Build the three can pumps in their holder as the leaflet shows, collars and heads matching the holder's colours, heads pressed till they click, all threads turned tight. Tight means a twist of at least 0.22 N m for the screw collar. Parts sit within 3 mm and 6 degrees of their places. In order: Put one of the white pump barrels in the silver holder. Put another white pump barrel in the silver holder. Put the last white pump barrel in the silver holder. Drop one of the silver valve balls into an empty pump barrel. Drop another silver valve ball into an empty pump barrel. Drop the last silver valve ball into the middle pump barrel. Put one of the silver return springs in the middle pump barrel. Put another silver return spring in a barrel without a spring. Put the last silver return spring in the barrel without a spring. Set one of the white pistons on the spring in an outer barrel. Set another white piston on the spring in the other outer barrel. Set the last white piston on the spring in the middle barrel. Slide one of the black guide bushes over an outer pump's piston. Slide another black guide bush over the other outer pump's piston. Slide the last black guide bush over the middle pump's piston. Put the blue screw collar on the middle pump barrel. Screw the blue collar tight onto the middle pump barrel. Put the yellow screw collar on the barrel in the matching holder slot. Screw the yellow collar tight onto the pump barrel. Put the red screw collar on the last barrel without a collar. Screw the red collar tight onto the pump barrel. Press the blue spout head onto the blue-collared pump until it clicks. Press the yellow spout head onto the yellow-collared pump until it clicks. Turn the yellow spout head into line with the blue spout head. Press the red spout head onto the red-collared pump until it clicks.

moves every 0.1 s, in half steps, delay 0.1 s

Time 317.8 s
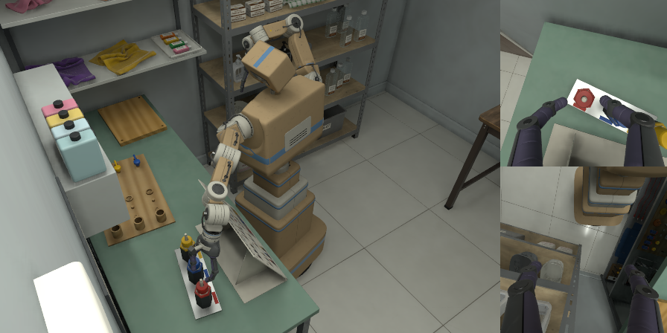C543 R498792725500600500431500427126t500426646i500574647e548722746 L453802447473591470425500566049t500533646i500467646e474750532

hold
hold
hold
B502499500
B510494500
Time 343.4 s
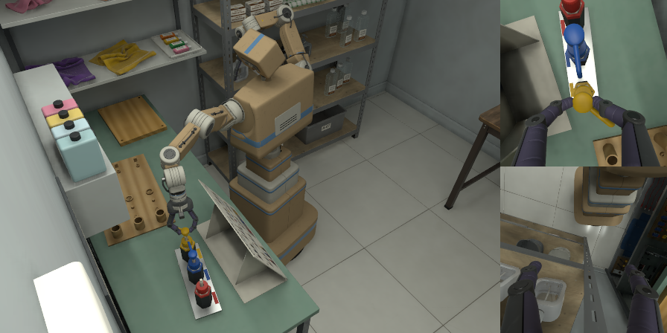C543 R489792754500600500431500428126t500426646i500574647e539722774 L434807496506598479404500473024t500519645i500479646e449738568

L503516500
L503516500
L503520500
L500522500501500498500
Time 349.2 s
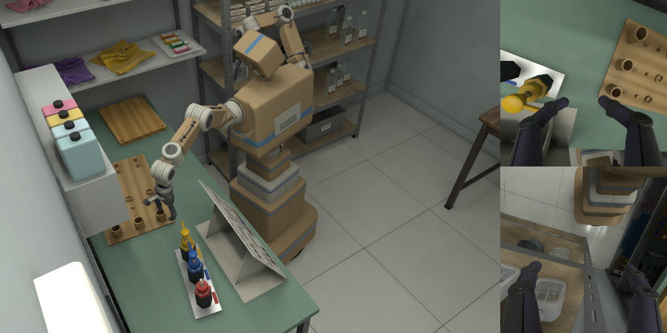C543 R489792753500600500431500428126t500426646i500574647e539722774 L412805517487599507430486570045t500531646i500469646e448733572

L420518580504532521500
L420520580504532521500
L419520581502532522500
L418520580501530521500
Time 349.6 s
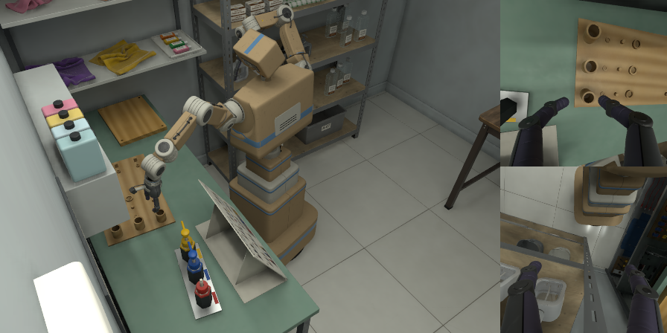C543 R489792753500600500431500428126t500426646i500574647e539722774 L394809534477596513451477584045t500531646i500469646e447729576

L419518578501530521500
L420518580500530523500
L420520580498530524500
L422518578497530523500
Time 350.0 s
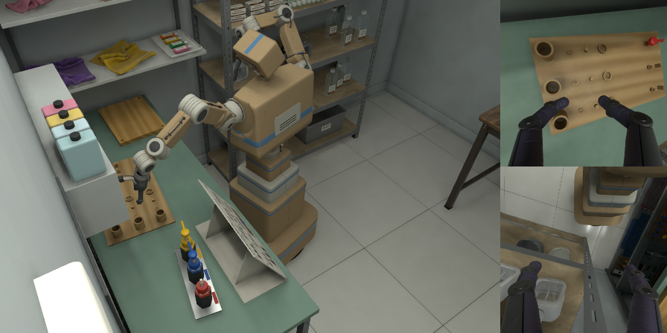C543 R489792753500600500431500428126t500426646i500574647e539722774 L376814550466592519474472592045t500531646i500469646e443728578

L422518578497530523500
L420520580497528523500
L420518577496526525500
L422518578494526526500
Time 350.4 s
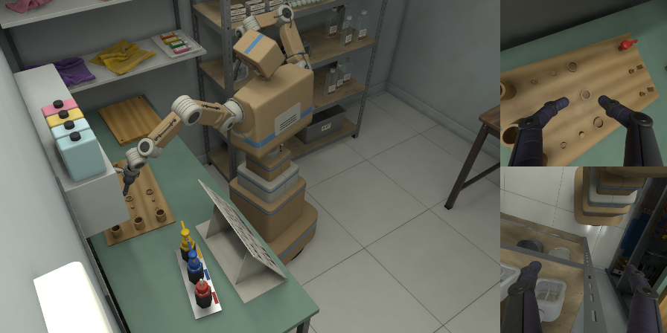C543 R489792753500600500431500428126t500426646i500574647e539722774 L359818567457587524498472596045t500531646i500469646e436731580

L422518578493526525500
L422520578493526525500
L419520578491526527500
L420518577491526527500
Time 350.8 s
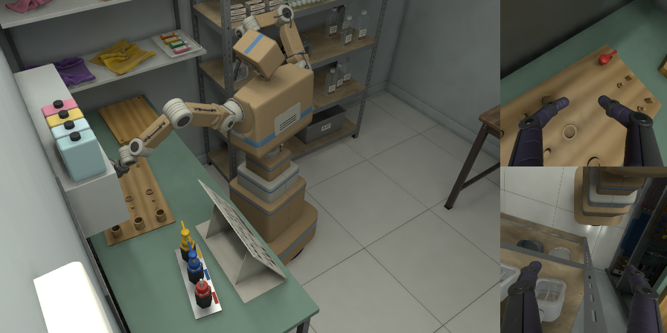C543 R489792754500600500431500428126t500426646i500574647e540722774 L344822582449581529519478596045t500531646i500469646e427736582

L420518577490524528500
L423518577490522528500
L425518574490522525500
L433518564490518522500
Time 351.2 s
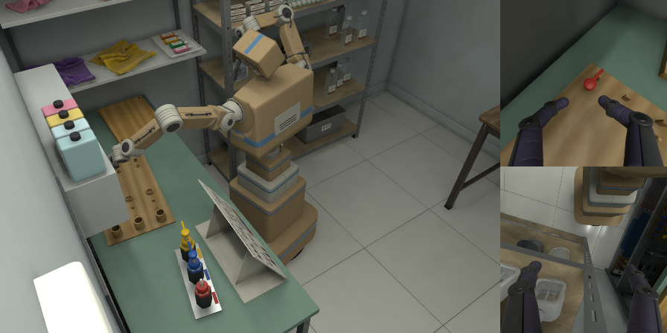C543 R489792754500600500431500428126t500426646i500574647e540722774 L324827600440572534541491591045t500531646i500469646e417744585

L452518546493512518500
L474520526496506512500
L491514508
L502506501
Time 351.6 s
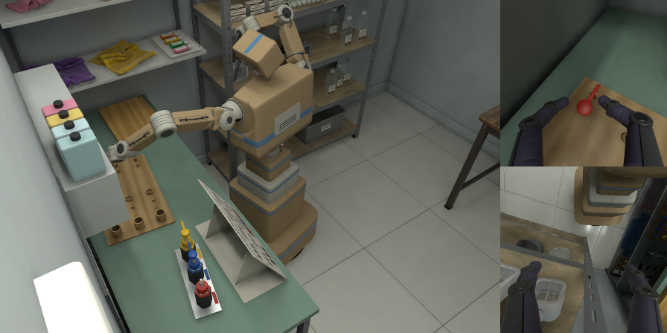C543 R489792754500600500431500428126t500426646i500574647e540722774 L315832609436568536548500587045t500531646i500469646e410753588

hold
hold
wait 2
L503500500
L503508500
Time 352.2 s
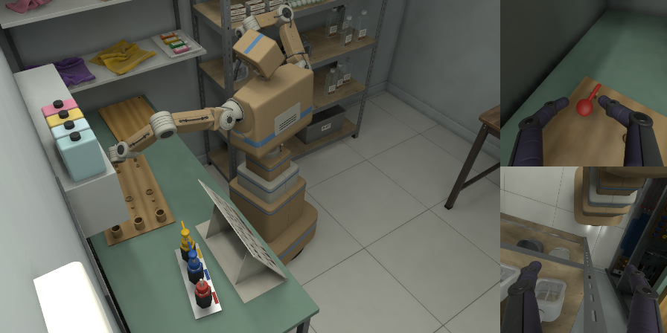C543 R489792754500600500431500428126t500426646i500574647e540722774 L315833609435567536548500588045t500531646i500469646e409754588

L503520500500502503500
L504532501
L504532501t500495500i500505500
L504522501
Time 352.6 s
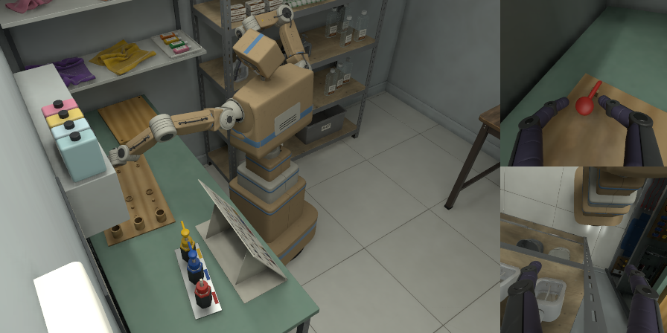C543 R489792753500600500431500428126t500426646i500574647e540722774 L315837609435566537549500587045t500531646i500469646e408758587

L506512499t500495500
Lt500495500i500505500
L503496500t500495500
Lt500495500i500504500
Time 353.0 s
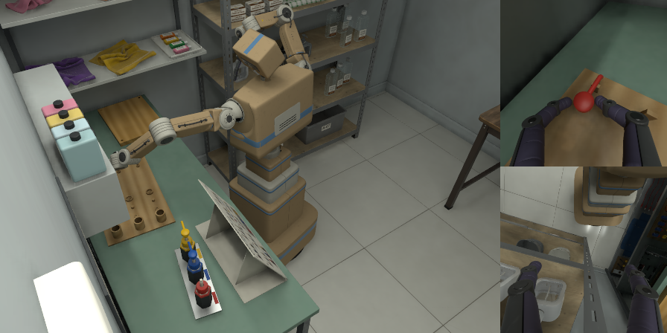C543 R489792754500600500431500428126t500426646i500574647e540722774 L315841609435566537549500587033t500524646i500475646e408761586

Lt500499500i500505500
Lt500494498i500508498
Lt500481492i500526489
L504486501t500470485i500541477
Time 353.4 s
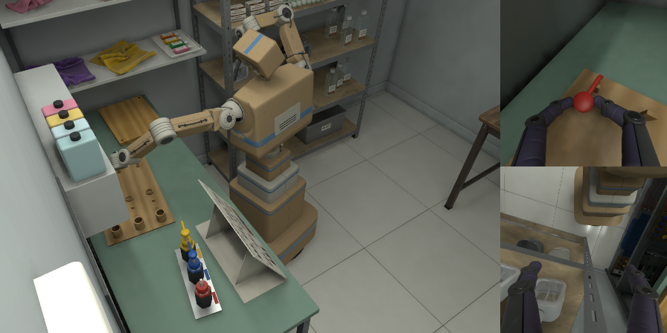C543 R489792754500600500431500428126t500426646i500574647e540722774 L315841609435566537549500587028t500522646i500478647e408761586

L504470501t500467482i500544472
L507440503i500544473
L515410507t500468483
L523390513
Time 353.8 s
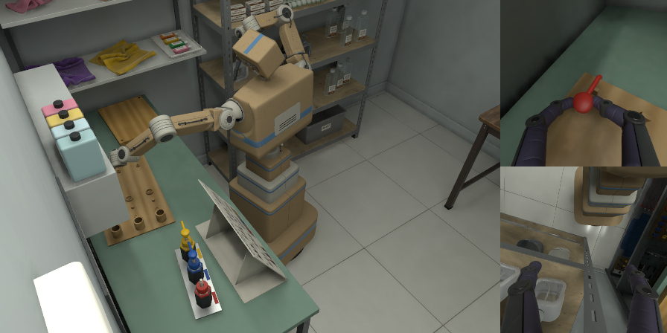C543 R489792753500600500431500428126t500426646i500574647e540722774 L315838609435566537549500587024t500520645i500479646e409756587

L532382518
L536382522
L536386522
L535390520
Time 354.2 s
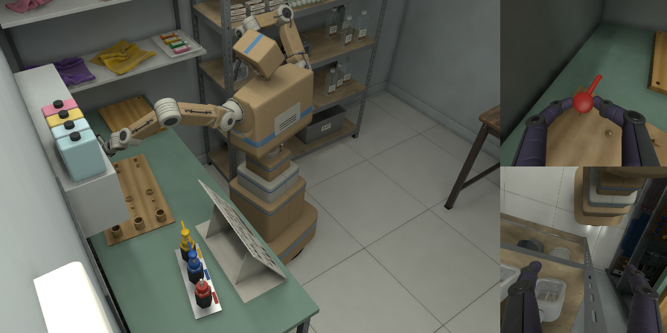C543 R489792754500600500431500428126t500426646i500574647e540722774 L321813612434566536549500587024t500520645i500479646e417738590

L532400521
L526430516
L517466511
L509490505
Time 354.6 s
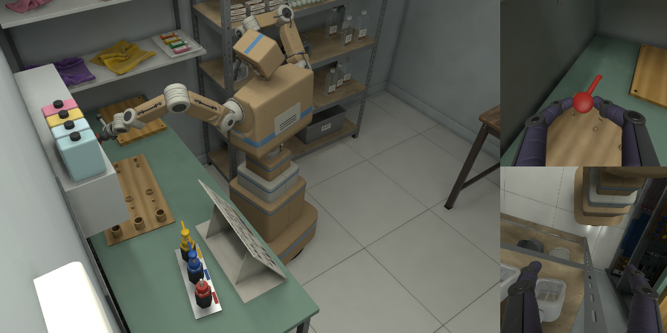C543 R489792754500600500431500428126t500426646i500574647e539722774 L327794616434566536549500587024t500520645i500479646e427725593

hold
hold
L504496501
hold
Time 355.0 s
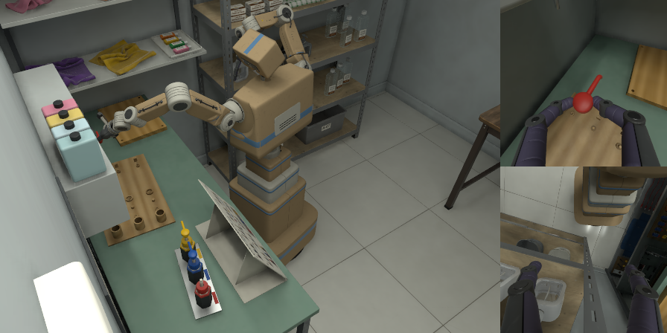C543 R489792753500600500431500428126t500426646i500574647e539722774 L327794617435566537549500587024t500520645i500479646e427725594

B498500501
B491502504
B481505509
B470508514
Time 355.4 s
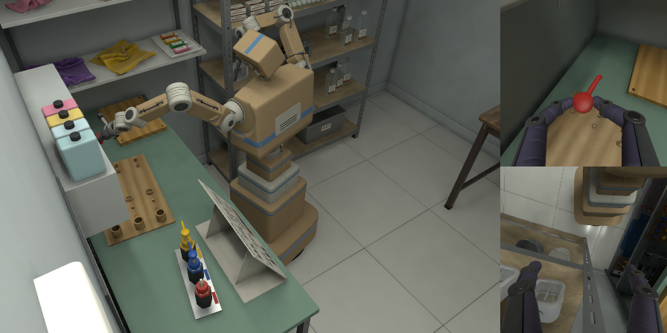C543 R489792752500600500432500427126t500426646i500574647e540722773 L329794614435567536548500588024t500520645i500479646e429725592

B459510518
B451511522
B443513526
B437515529
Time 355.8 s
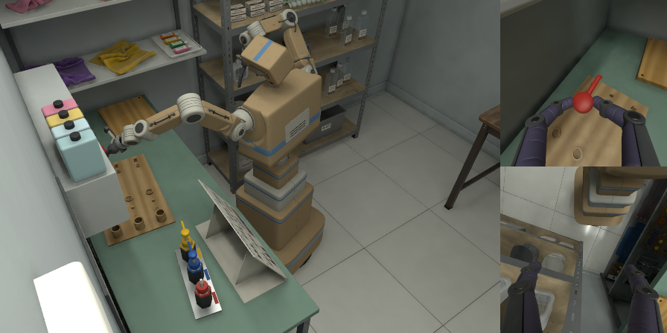C543 R495792734500600500436500423126t500426646i500574647e544722760 L343794587433566532543500590024t500520645i500479646e442725574

B434516530
B431516531
B432515531
B433515530
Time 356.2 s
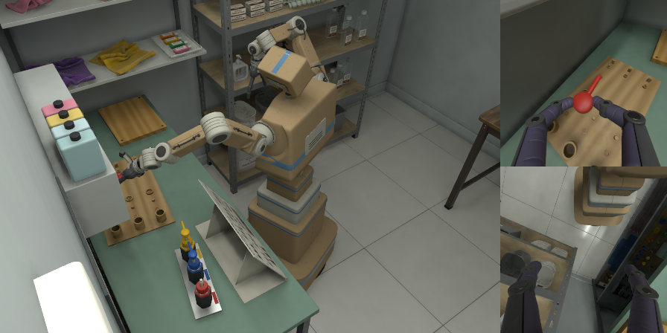C543 R506792708500600500443500418126t500426646i500574647e552722739 L367794548430566527535500594024t500520645i500479646e466725544

B435515529
B441514527
B449512524
B456510520
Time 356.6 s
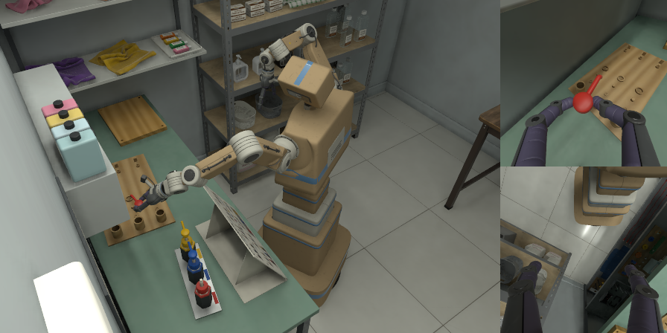C543 R518792685500600500450500414126t500426646i500574647e562722719 L393793515428566521528500596024t500520645i500479646e492725518

B466508515
B476506511
B486504506
hold
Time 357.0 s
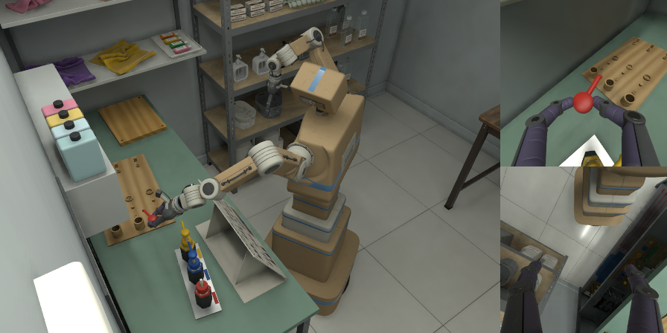C543 R525792674500600500453500412126t500426646i500574647e568722708 L407793498427566518524500597024t500520645i500479646e508725504

hold
hold
hold
hold
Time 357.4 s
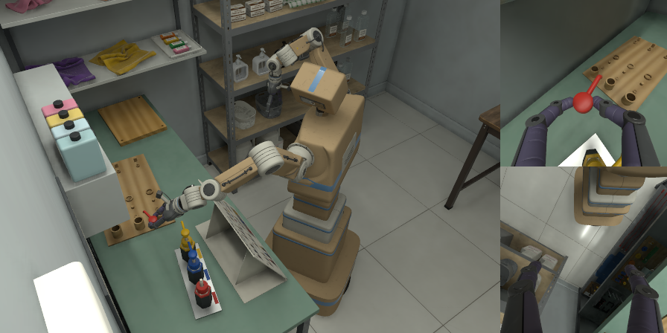C543 R525792674500600500453500412126t500426646i500574647e569722707 L407794498427567517524500597024t500520645i500479646e510725503

hold
hold
L504496499
L514498488500502500500
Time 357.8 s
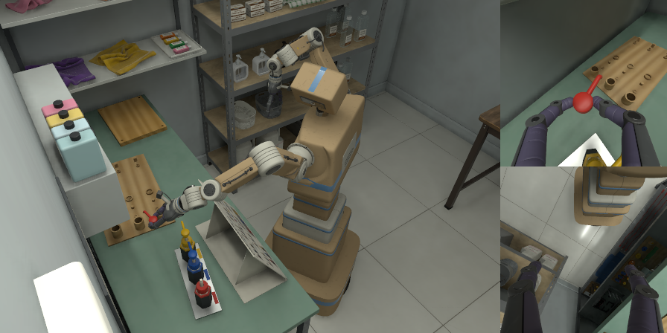C543 R525792673500600500453500412126t500426646i500574647e569722707 L407793498427566518524500597024t500520645i500479646e510725503

L526500474500506500500
L545502453499510498500
L561504434499514498500
L570506423499516498500
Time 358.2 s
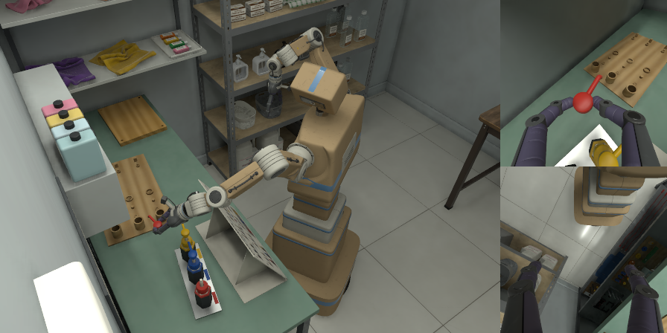C543 R525792674500600500453500412126t500426646i500574647e569722707 L414794491429567521528500596024t500520645i500479646e513726500

L576508417499516498500
L576508417499516498500
L574508418502518499500
L574510418502518499500
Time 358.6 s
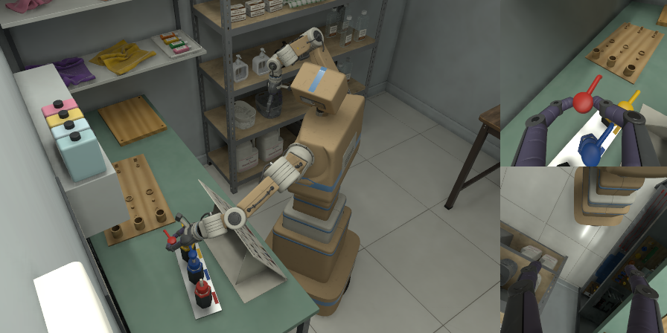C543 R525792673500600500453500412126t500426646i500574647e569722707 L429796474432567529539501592024t500520645i500479646e521731491

L576510417500518500500
L576508417500518500500
L572508422500516500500
L563510430500514500500
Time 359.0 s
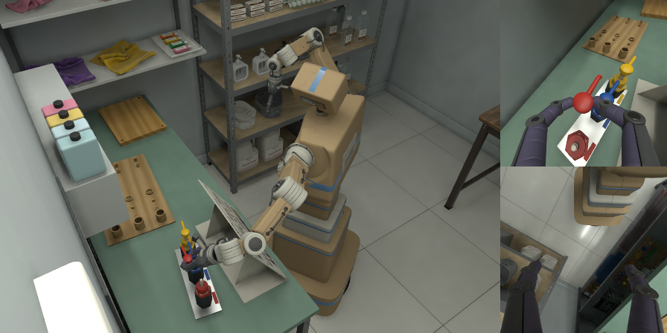C543 R525792673500600500453500412126t500426646i500574647e569722707 L444799457436567538551500586024t500520645i500479646e527744482

L554512442500512500500
L533514467
L517516486499504498500
L507510495
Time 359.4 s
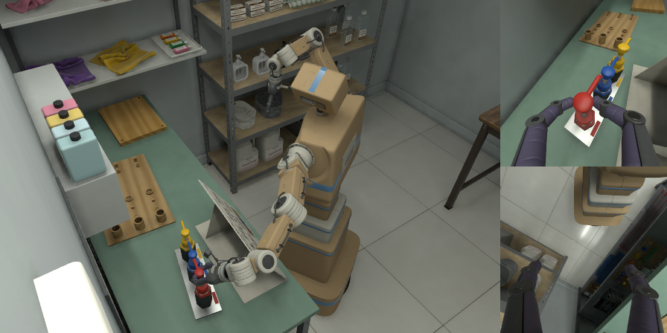C543 R525792673500600500453500412126t500426646i500574647e569722707 L453802447438566542557500582024t500520645i500479646e527758477

L503502500500500500500
hold
hold
hold
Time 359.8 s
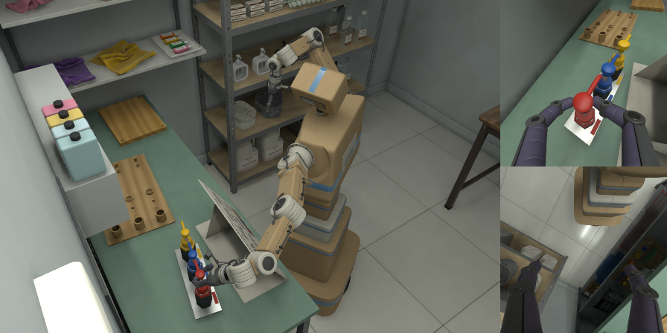C543 R525792674500600500453500412126t500426646i500574647e569722707 L453804446439567543557500582024t500520645i500479646e527760476

hold
L503502500
L504508502500502500500
L504512502
L502512503497502500500
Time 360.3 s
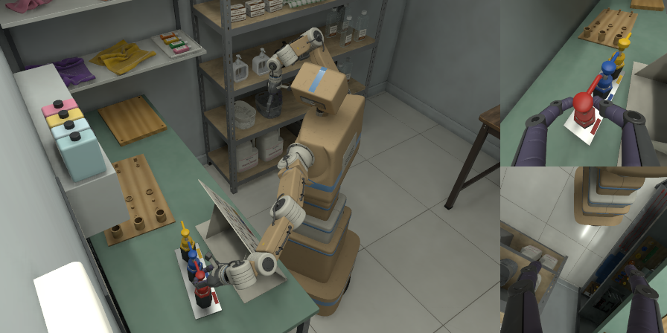C543 R525792674500600500453500412126t500426646i500574647e569722707 L453805446439567543558500582024t500520645i500479646e526761476

L502512503
L504510502500502500500
hold
hold
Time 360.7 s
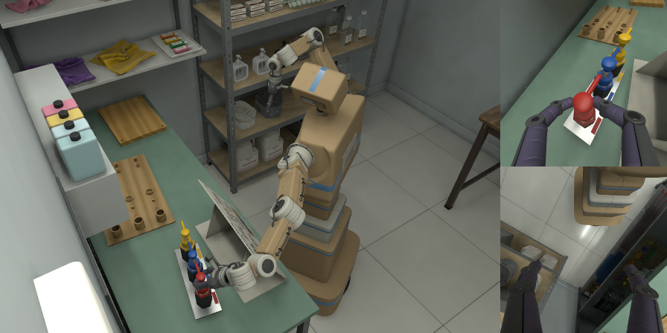C543 R526792674500600500453500412126t500426646i500574647e569722707 L454808446440567543559501581024t500520645i500479646e526762476

hold
L501506502
L502512503
L502514503
L502514503500502497500e490514500
